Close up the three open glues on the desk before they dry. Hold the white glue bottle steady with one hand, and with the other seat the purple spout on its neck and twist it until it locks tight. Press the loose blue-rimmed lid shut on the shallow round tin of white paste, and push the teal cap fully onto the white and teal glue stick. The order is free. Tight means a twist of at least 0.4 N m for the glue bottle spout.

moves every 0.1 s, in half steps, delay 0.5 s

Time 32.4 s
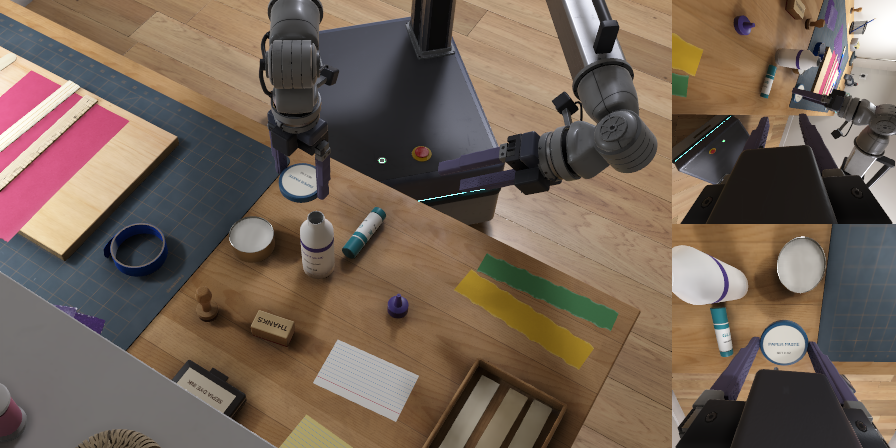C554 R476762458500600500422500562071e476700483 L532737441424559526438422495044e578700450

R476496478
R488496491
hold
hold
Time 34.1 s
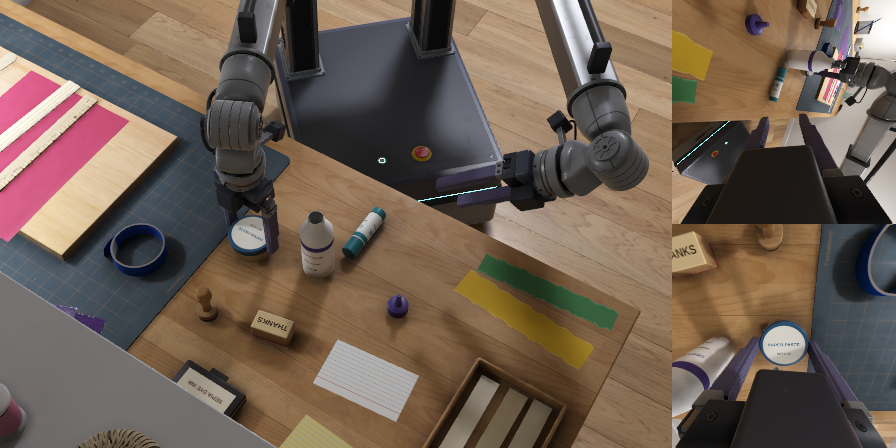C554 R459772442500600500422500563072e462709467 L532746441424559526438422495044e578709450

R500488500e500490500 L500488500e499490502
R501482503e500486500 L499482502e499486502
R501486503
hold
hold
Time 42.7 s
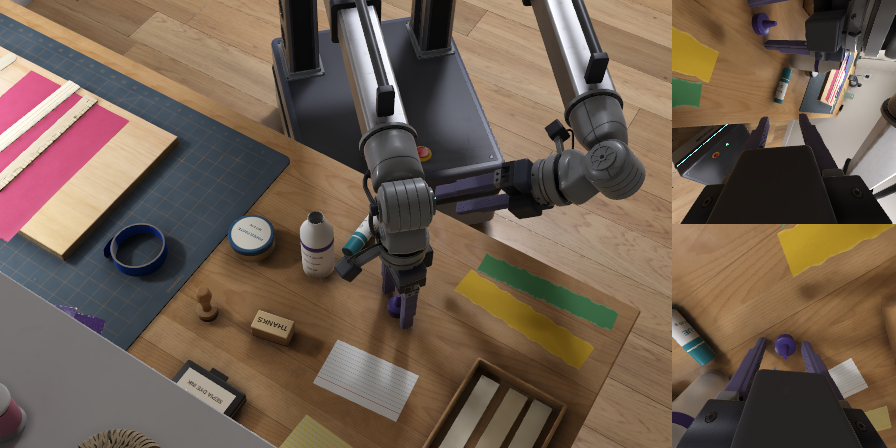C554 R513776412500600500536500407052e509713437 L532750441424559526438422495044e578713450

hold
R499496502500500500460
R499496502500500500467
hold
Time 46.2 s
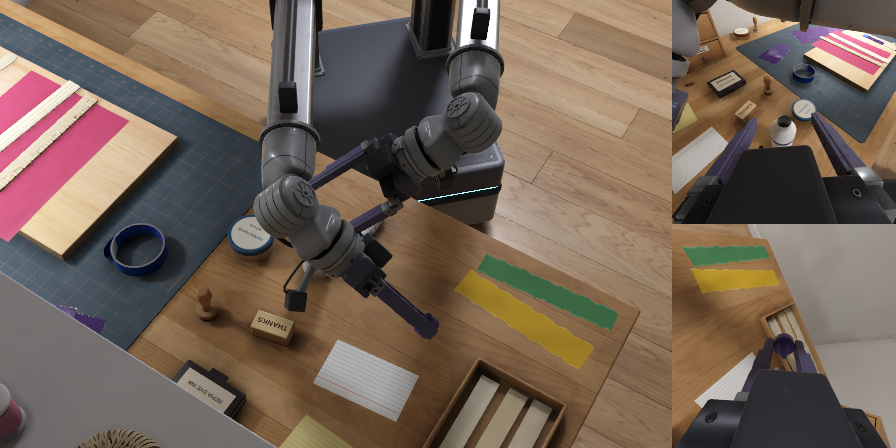C554 R520743385573560466518435426030e475706432 L482742430420558485479496598080e536706465

hold
hold
hold
R503496503
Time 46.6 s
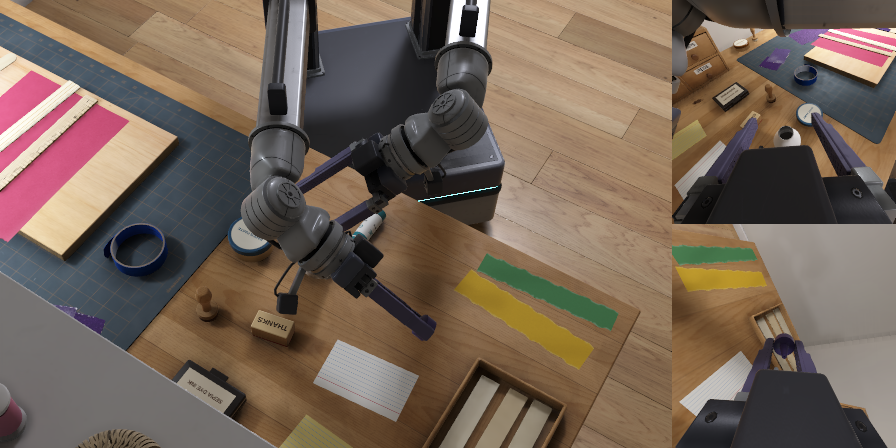C554 R519742384574557464517434427030e474706432 L481742430420557484480500598080e535706465

hold
R503496503
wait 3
R501502503 L501502503
R501514503e502518501 L501514503e500518500
R502530501e502534501 L501532503e500534500
R500546500e503544499 L499546502e496544499
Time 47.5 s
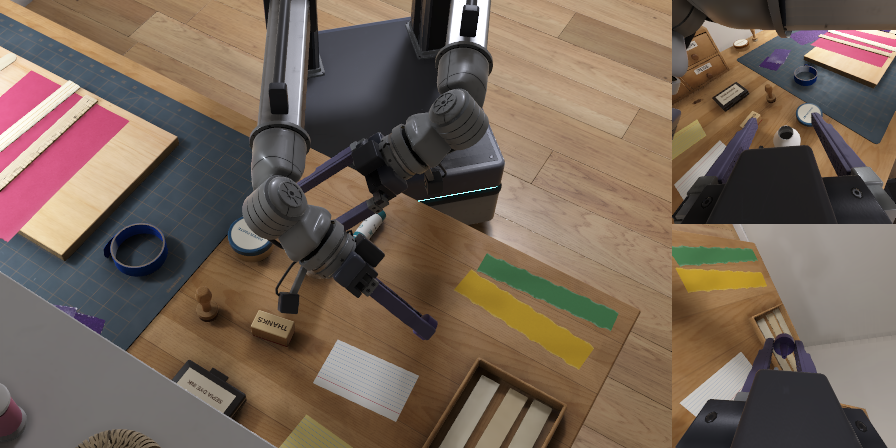C554 R520742384574557464517434427030e475706432 L481742430420557484480500598080e536706465

R499554502e504548500 L499554502e494548498
R501554503e504546500 L499556502e494546498
R501550503e504546501 L501550503e498546499
R501538503e499546502 L501538503e504546500
R499520502e497530503 L502522501e504530500
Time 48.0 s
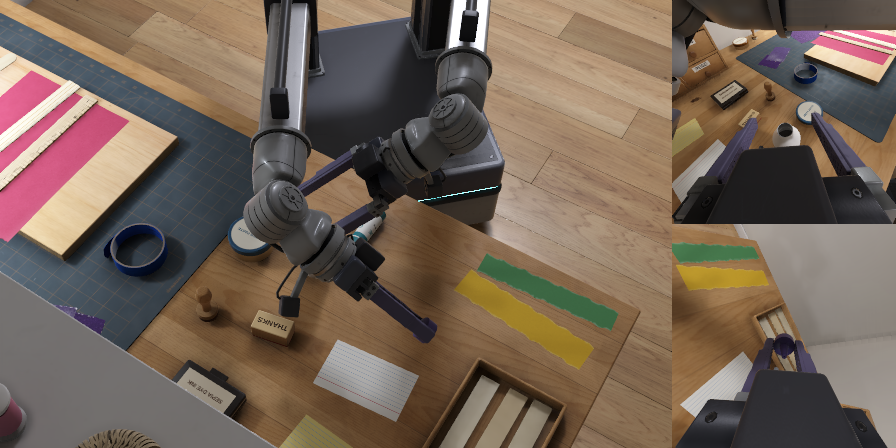C554 R520747384574557464517434427030e475712432 L481747430420557484480500598080e535712465

hold
hold
hold
L501496503
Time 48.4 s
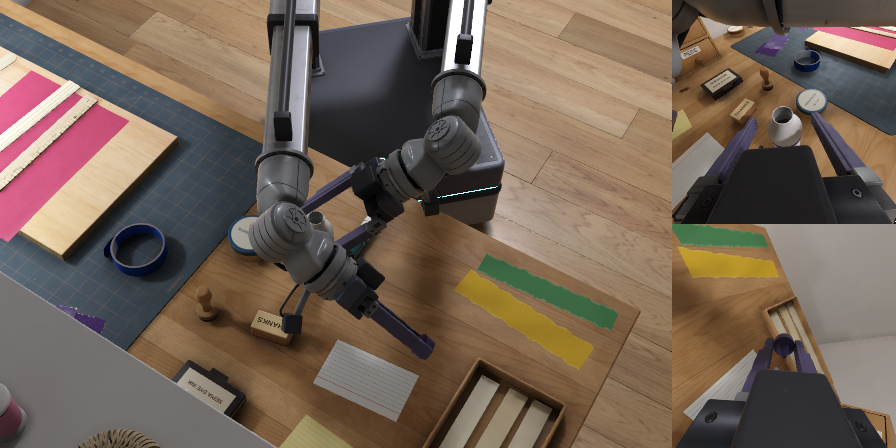C554 R520758384573558465517434427030e475722432 L481758430420558484480500598080e535722465

hold
hold
L500498504
L500498506500500500460
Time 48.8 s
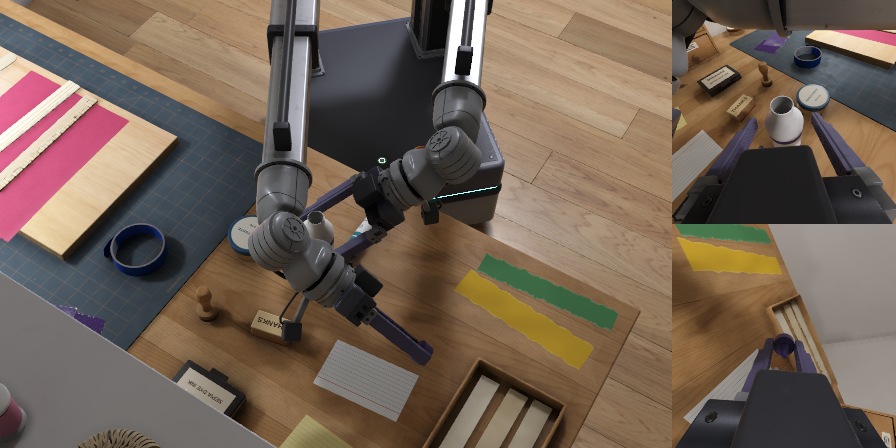C554 R520759384574557464516434427030e475723432 L481759430420557484480500598080e536723465

L499498504500502500460
L499496502500502500460
L499496502500500500500
L501496503500500500460
L501496503500500500460
L502496501500500500460
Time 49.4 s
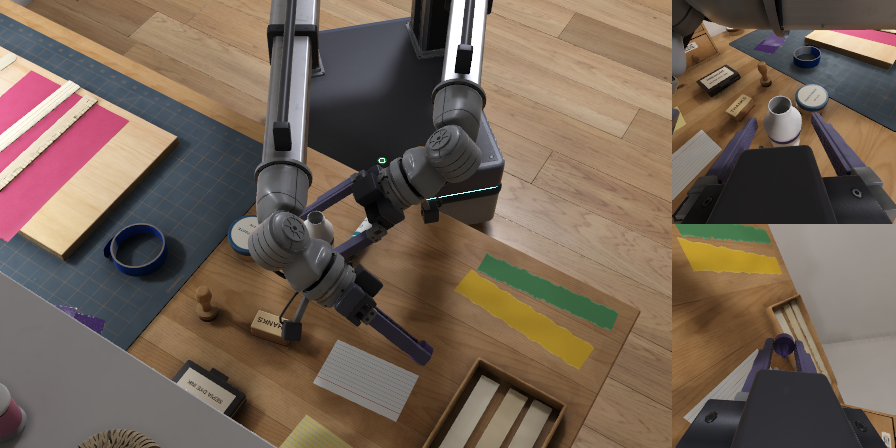C554 R520759384574557464516434427030e475723432 L481759431420557484481500598076e535723466

L501498503500500500490
L501498503500500500490
L501498503500500500490
hold
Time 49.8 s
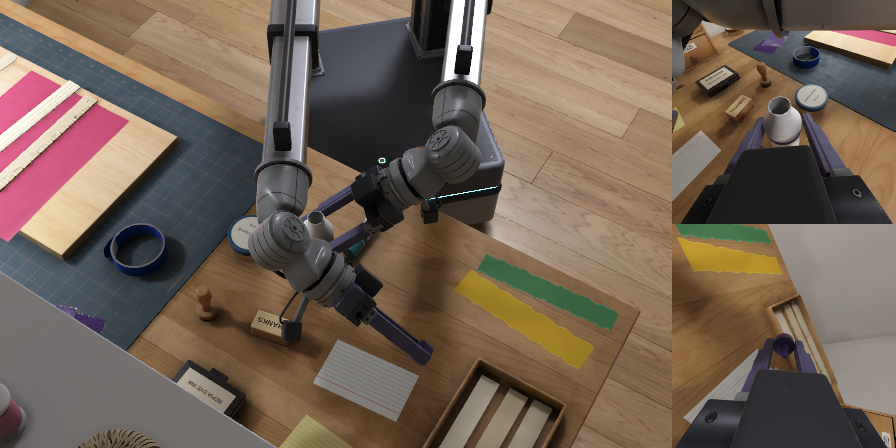C554 R520759384574557464516434427030e475723432 L481759431420557484481500598048e535723465

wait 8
L501496503
R501488503e502490501 L501488503e499490502
R501472503e502476501 L501474503e499476502
R501456503e502462501 L501456503e499462502
R501444503e499456502 L501444503e501456503
R501434503e497452503 L501434503e505452504
R499438502e497454503 L501438503e503454503
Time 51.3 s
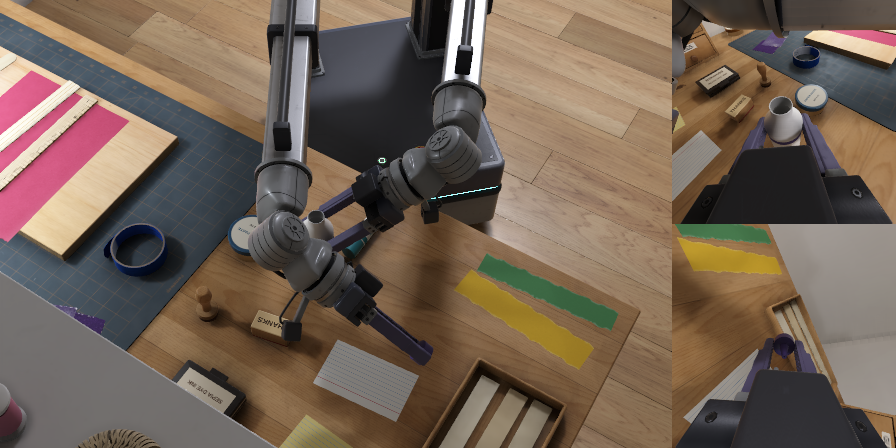C554 R520758384574557464516434427030e475723432 L481758431420557484481500598047e536723465

R499444502e499454502 L499442502e501454503
R502446501e500454500 L499444502e499454502
R502444501e502454501 L501444503e499454502
R501442503e499454502 L501444503e501454503
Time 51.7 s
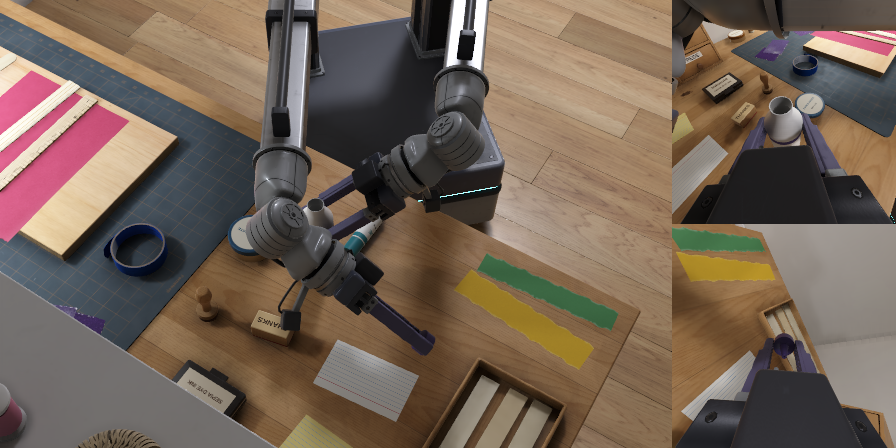C554 R520749384574556464516433427030e474714432 L481749431419556484481500598047e536714466

R501444503e499454502 L501444503e501454503
R501446503e499454502 L501446503e499454502
R501450503e502454501 L501450503e497454501
R501462503e504458500 L501462503e496458500
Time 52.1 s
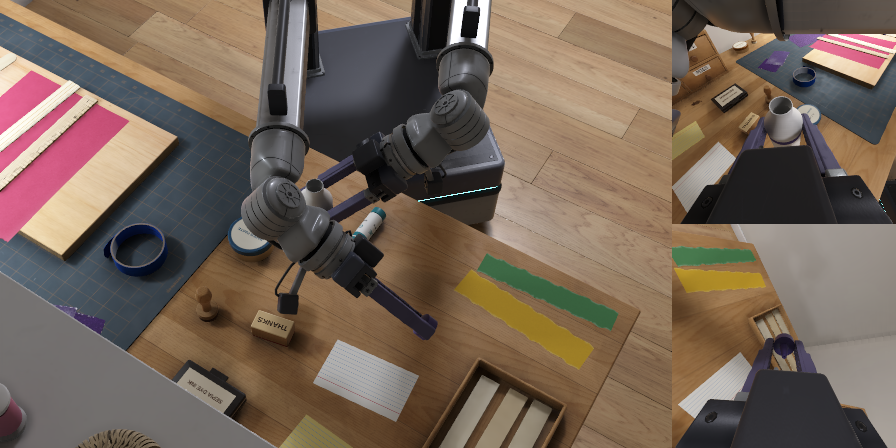C554 R520739384574556464516433427030e474704432 L481739431419556484481500598047e536704466

R501478503e503478499 L501478503e496478500
hold
hold
hold
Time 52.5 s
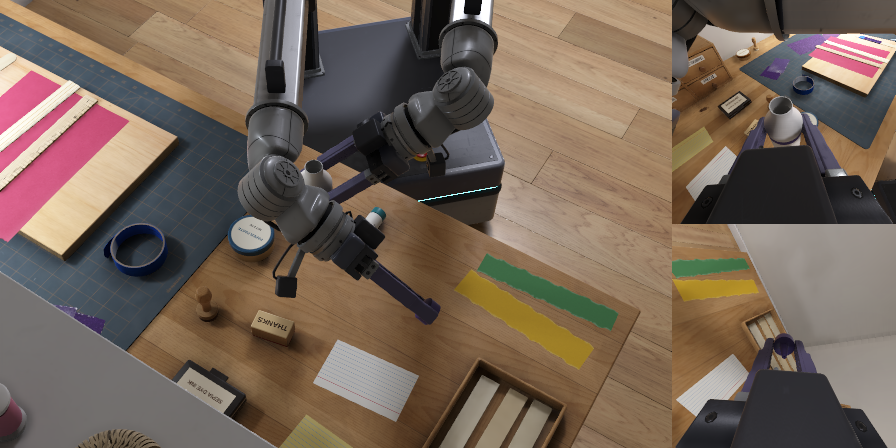C554 R520728384574557464516433427030e474694432 L481728431419557484481500598047e536694466

hold
R498496512500498500500 L507504505500500496500
R493498525502494501500 L515516506500500489500
R485502546506486502500 L530534511504502478500
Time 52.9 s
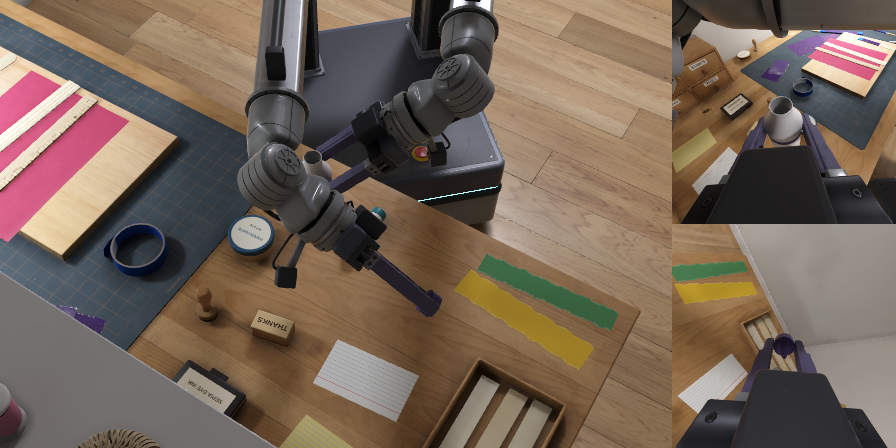C554 R520727384574557464517434427030e475691432 L481727431420557484481500598047e536691465

R479504567508478503500 L545548517505504468500
R476506587508468503500 L561560518508504460500
R473508601507462505500 L575564521509502452500
R472508609502458507500 L588564522511500448500
R470508610497456508500 L594554522511500448500
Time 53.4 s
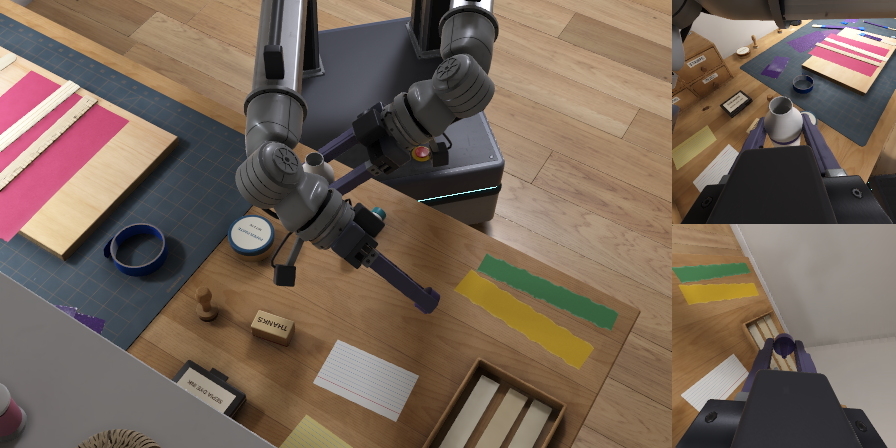C554 R518728389575558469520435427030e473691434 L484731432424564485481500598047e536691466

R472508609493456508500 L597544519510498450500
R475508602491458507500 L592532517508496454500
R481508585490464505500 L574520513505496463500
R489508564492472505500 L552510509503498474500
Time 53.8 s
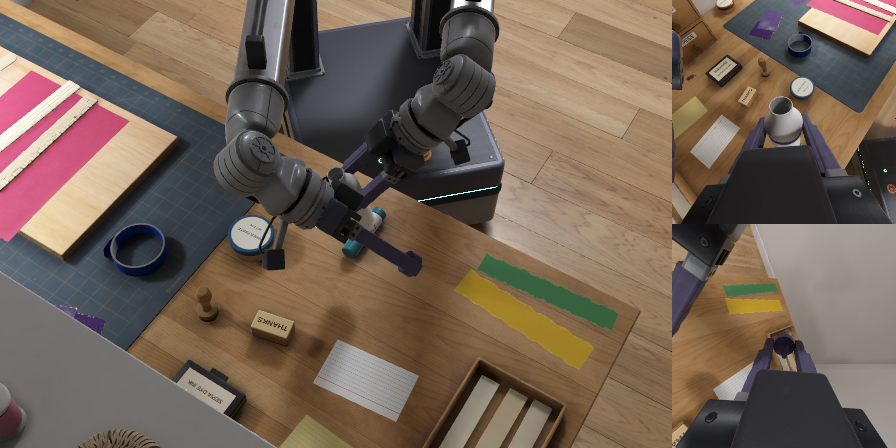C554 R513730408578562490540439432030e466691440 L499744435448585491483500598047e536691466

R497512544493480508500 L526504505
R504514529496486511500 L506498502501498496500
R508516518496492511500 L494496500499498502500
R508514512496496511500 L488494498498500506500
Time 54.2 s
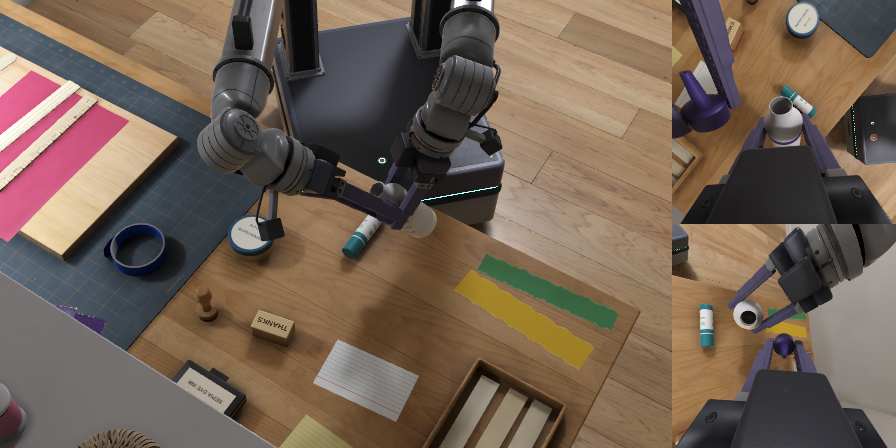C554 R508732427576565507558437448030e463691448 L515751438474596495481500598047e536691466

R504508506 L490494498
hold
L499496502
hold
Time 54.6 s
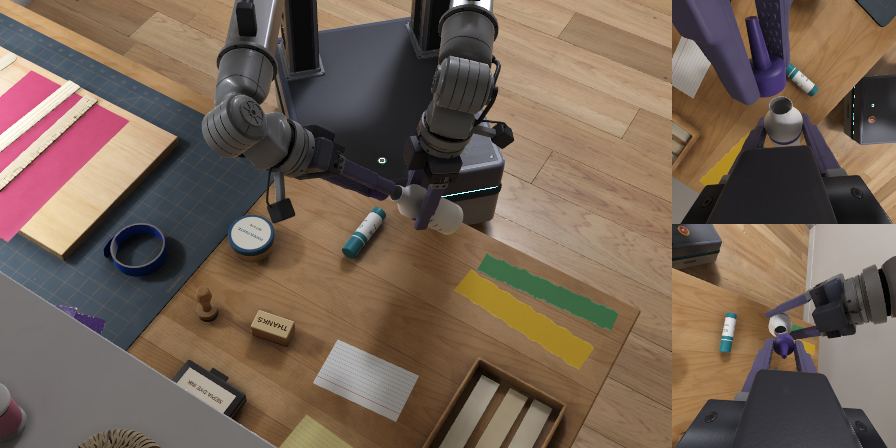C554 R508735435570570514568439459030e467691452 L520753439482598496480500598047e535691466

hold
hold
hold
hold
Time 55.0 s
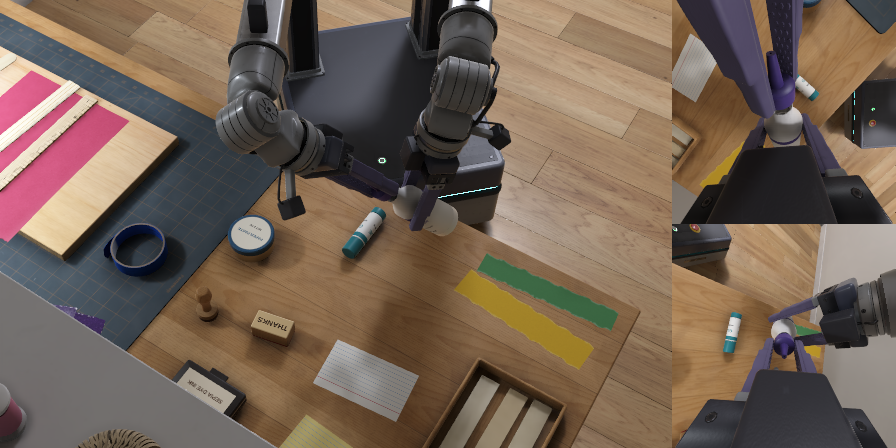C554 R508737436567573513571441461030e468691453 L518752438480598495480500598047e535691466

hold
hold
hold
hold
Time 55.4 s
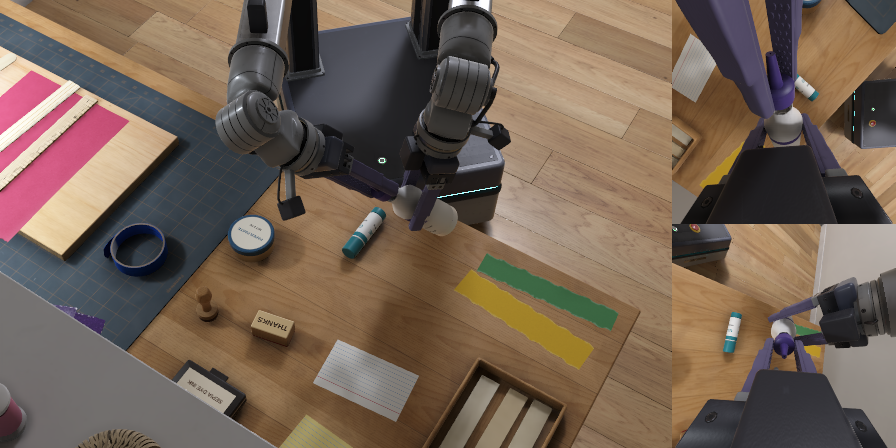C554 R508737436567573513571441461030e468691452 L518752438480598496480500598047e535691466

R500500504499500502500 L497496501499500502500
R502502505 L493494502500500504500
R502502505500500504500 L491494501500500504500
R503502503 L494494500499500504500
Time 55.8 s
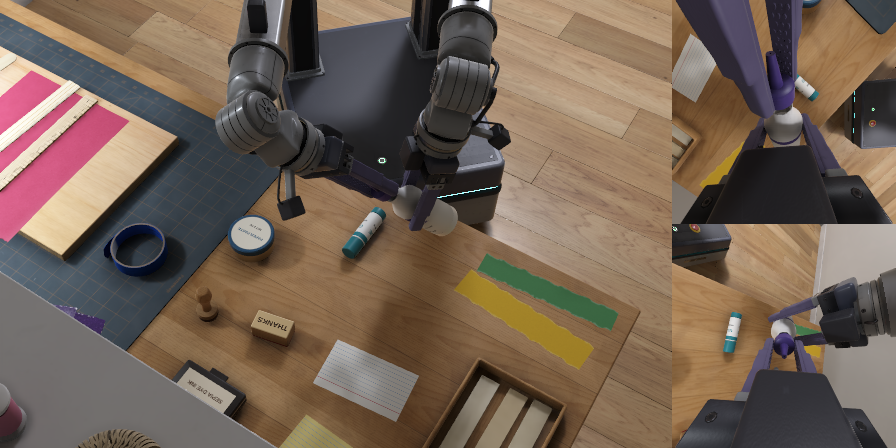C554 R508737436567573513571441461030e468691453 L518752438480598496480500598047e535691466

R502502501499500504500 L494494500499500504500
R502502501499500504500 L494494500499500504500
R501502503499500504500 L494494500499500504500
R501502503499500504500 L493494502499500504500
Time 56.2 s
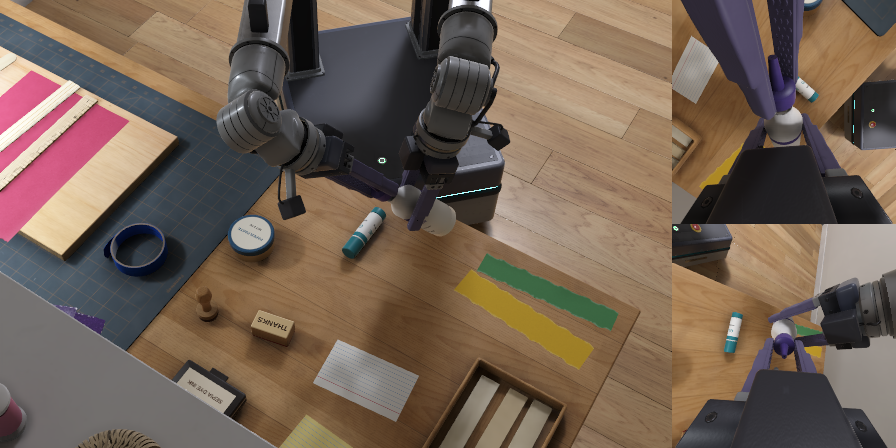C554 R508737436566574513572442461030e469691453 L517752438478597496480500598047e535691466

R503502503499500504500 L493494502
R503502503499500504500 L494494500499500504500
R501502503 L494494500
R499500502499500502500
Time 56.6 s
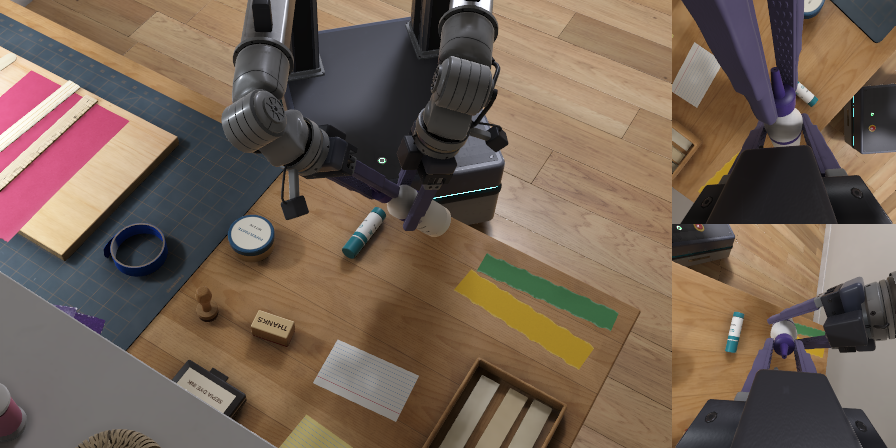C554 R509738436564576513573444461030e470691453 L515752438475597495480500598047e535691466

hold
hold
hold
R503500503508510503500
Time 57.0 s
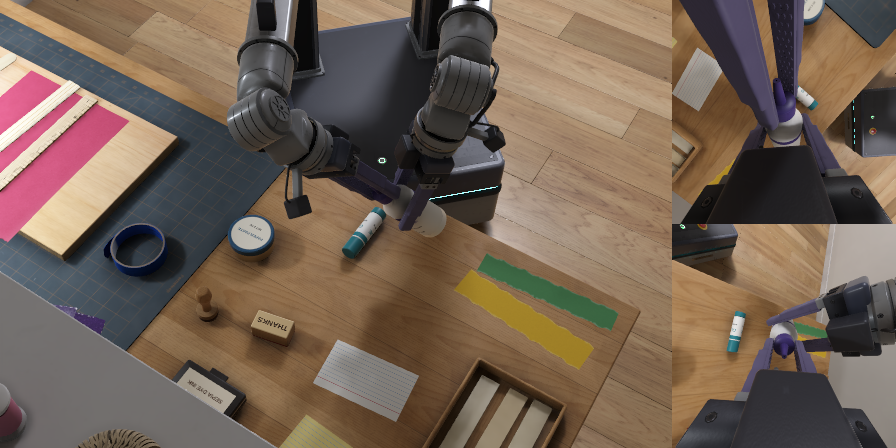C554 R509739436563577512575446462030e471691454 L514751437473596494480500598047e535691466

R503500503519524507500
R503500503535544509500
R503500503549562512500
R503500503561576514500
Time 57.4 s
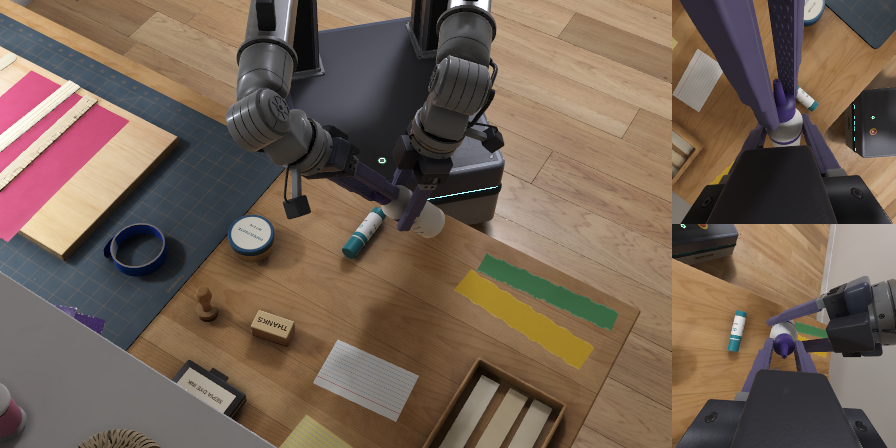C554 R509739436563577512575446461030e471691454 L514751437473596494480500598047e535691466

R503500503565584515500
R503500503565584515500
R505500504567584516500
R505500504567584514500 L501496503
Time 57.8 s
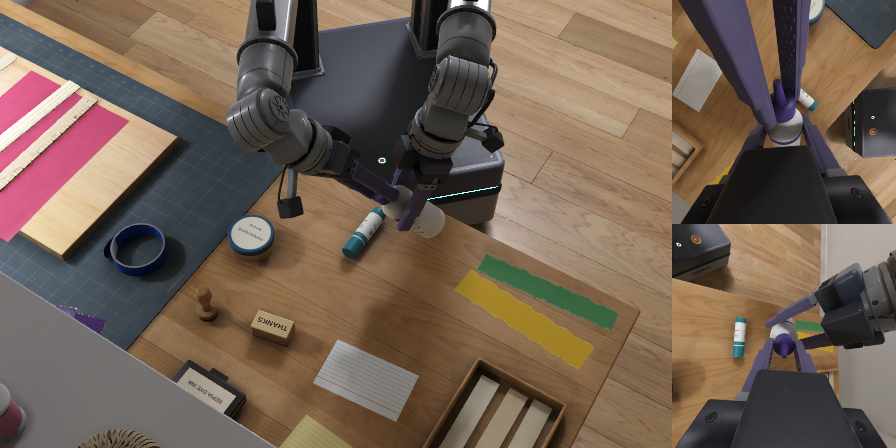C554 R508739436563577512565457438030e471691454 L514751437473596495480500598047e535691466

R506500502567584514500
R506500502567584514500
R506500502567584514500 L501496503
R505500504567584514500 L501496503499500502500
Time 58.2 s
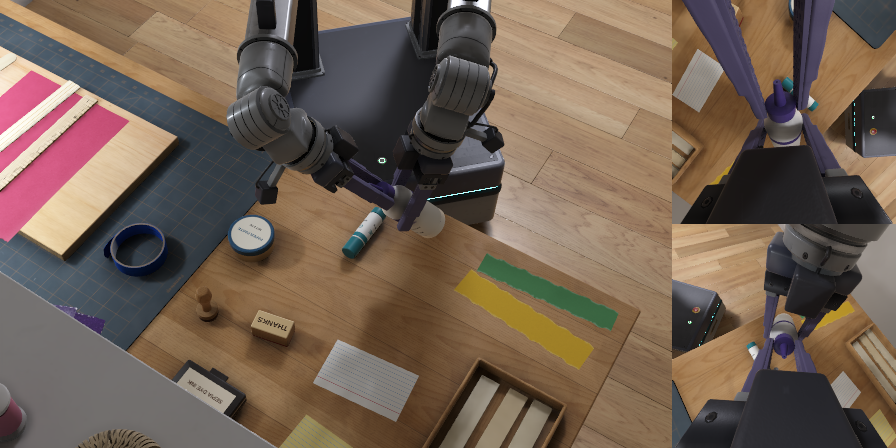C554 R508740436562577512511506401030e471691454 L514751437474596494480500598047e535691466

R505500504567584516500
R505500504568584517500 L501496503
R506500502569586515500
R506500502567584516500 L501496503
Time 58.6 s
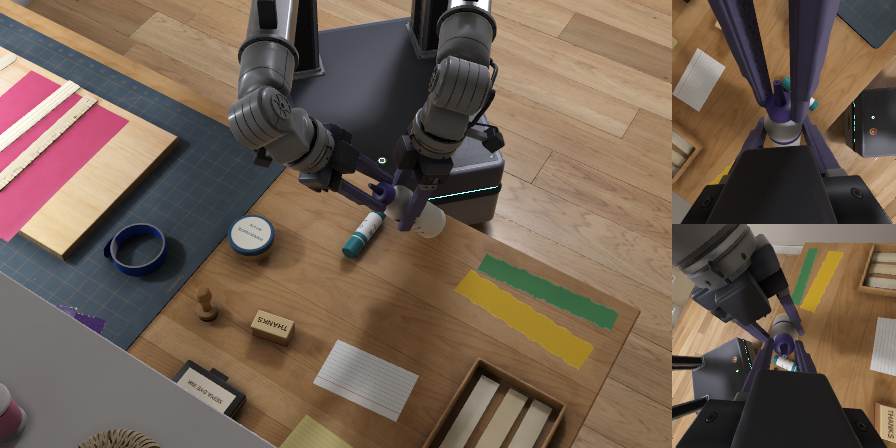C554 R509740436562578512455548425030e472691454 L514751437474596495480500598047e535691466

R506500502567584516500 L501496503499500502500
R504498501567584516500
R504498501567584516500
R504498501567584516500
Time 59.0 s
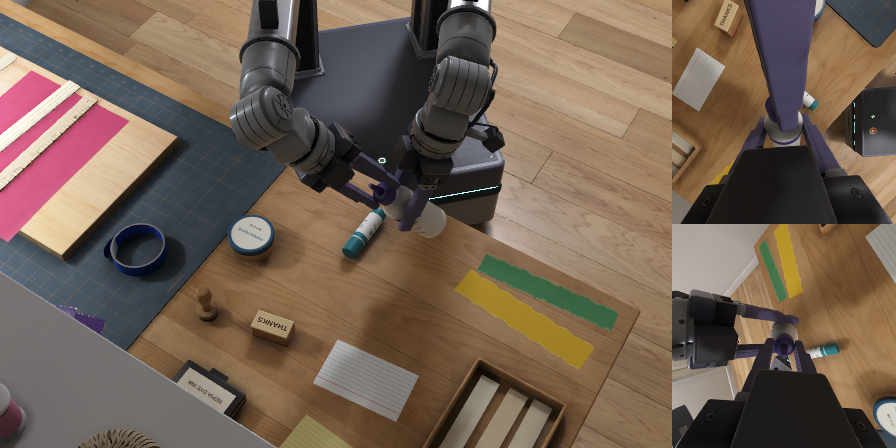C554 R509740437562578513423563491030e472691454 L514751437474596495480500598047e535691466

R504498501568584517500
R502498501567584516500 L499494502
R502498501567584516500
R501498503563580515500 L499496502499500502500
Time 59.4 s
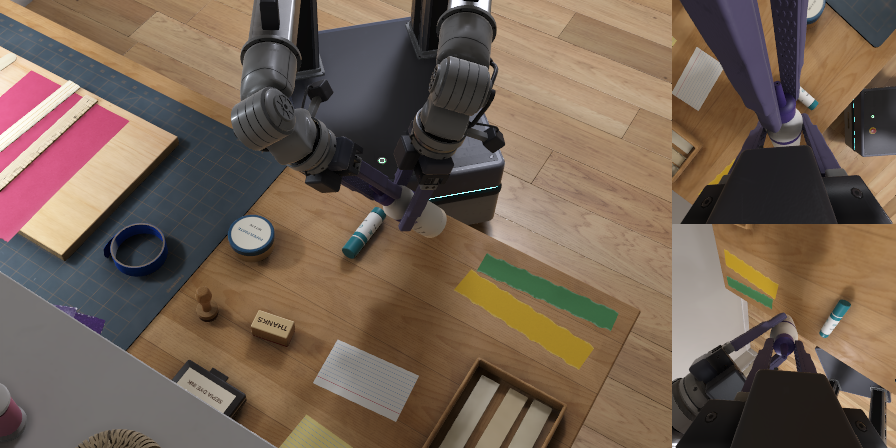C554 R509740437562578513430547554030e472691454 L514751437474596495480500598047e535691466

R501500503558574515500 L499496502
R502500501545558512500
R502500501531540507500
R504498501518522504500
